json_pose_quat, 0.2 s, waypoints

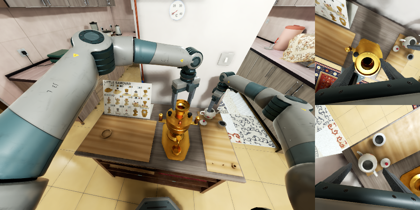R 741 -476 925, 0 0 -100, -67 74 0, 120. L 577 -160 1107, 1 0 -100, 38 -93 0, 93. Camera 141 -7 1521, 73 -3 -68, -4 -100 0
{"right": {"position": [0.741, -0.476, 0.925], "rotation": [0.002, -0.358, 0.934, 0.001], "gripper": 0.120}, "left": {"position": [0.577, -0.160, 1.107], "rotation": [0.001, 0.981, 0.193, 0.003], "gripper": 0.093}}

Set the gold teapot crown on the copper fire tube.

{"right": {"position": [0.740, -0.476, 0.925]}, "left": {"position": [0.577, -0.160, 1.100], "gripper": 0.083}}
